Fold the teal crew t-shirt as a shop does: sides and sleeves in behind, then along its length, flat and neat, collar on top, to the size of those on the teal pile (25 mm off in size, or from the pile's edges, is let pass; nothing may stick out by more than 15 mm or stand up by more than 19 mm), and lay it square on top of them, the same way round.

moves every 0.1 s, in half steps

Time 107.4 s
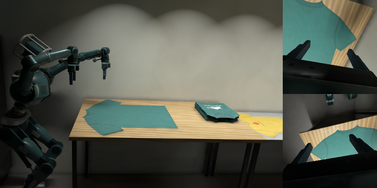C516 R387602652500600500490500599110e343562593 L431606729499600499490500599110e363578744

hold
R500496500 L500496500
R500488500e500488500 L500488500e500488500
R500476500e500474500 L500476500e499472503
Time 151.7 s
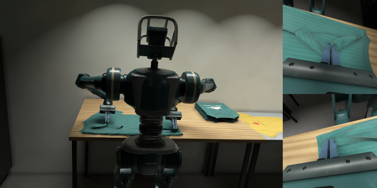C516 R570665620508564424401500490004e620587634 L450664629508564423401500490004e413590617

R505500481 L487500488
R504500483 L487500490
R504500488 L491500493
R503500490498500501510 L494500496500500500510
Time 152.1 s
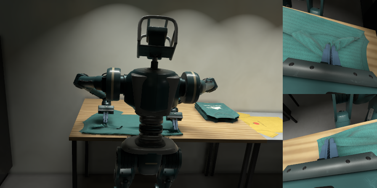C516 R571665617508564424401500490004e621586633 L448664627508564423401500490004e411589615

R502500495498500501508 L497500497500500500508
R501500497500500500500
R500500500 L500500500500500500497
L501500502500500500494
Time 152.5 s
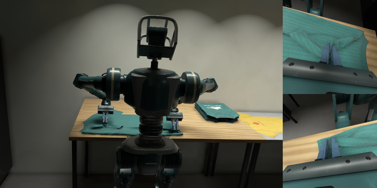C516 R571665616508564423401500490012e622586633 L448664627508564423401500490005e410589615

L501500502500500500504
hold
hold
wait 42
R500500500500500500511 L500500500500500500511
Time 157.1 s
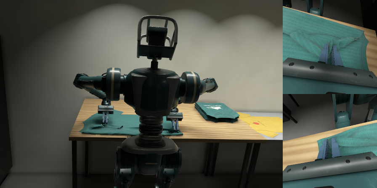C516 R571665616508564423401500490012e622586633 L448664627508564423401500490012e411589615

hold
hold
hold
R501500502500500500511 L500500500500500500511
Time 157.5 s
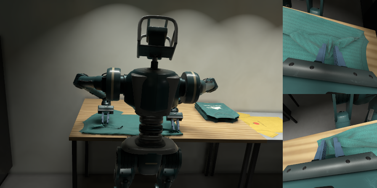C516 R571665616508564423401500490023e622586633 L448664627508564423401500490023e411589615

hold
hold
R498500501
R498500501500500500512 L501500502500500500511
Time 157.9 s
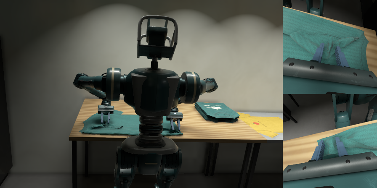C516 R571665616508564423401500490034e622586633 L448664627508564423401500490034e411589615

hold
hold
L498500501
hold
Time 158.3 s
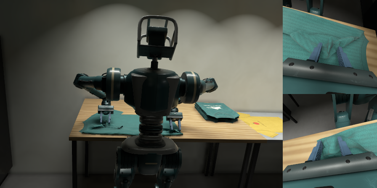C516 R571665616508564423401500490046e622586633 L448664627508564423401500490045e411589615

R501500502 L500500500
hold
hold
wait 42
L501500502500500500503
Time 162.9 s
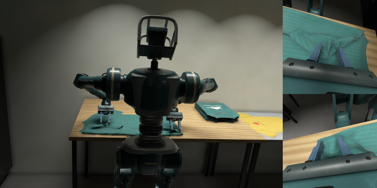C516 R571665617508564423401500490046e622586633 L448664627508564423401500490045e411589615

R500500504 L498498507500500500503
R499498513500500500503 L499496513
R498494522 L498494522
R496492527 L498492529e517494515
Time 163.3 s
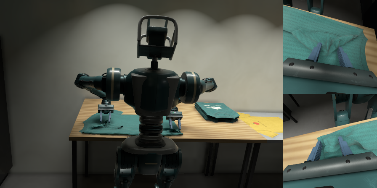C516 R571665620508564423401500490049e621586633 L448663631508564423401500490048e412589617

R495490530 L497490531e521494520
R497488531 L496490529500500500503
R498486533507500502500 L496488529507500502500
R498486533516500502500 L496486529516500502500
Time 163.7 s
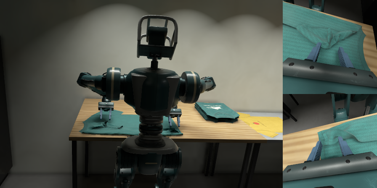C516 R570662627507566425401500490049e619584635 L447660637508566426401500490051e415588619

R497482531520500501500 L496480529520500503500
R496476534520500501500 L496476529520500501500
R495470536518500502500 L497470531518500502500
R497466536518500502500 L497466531518500502500
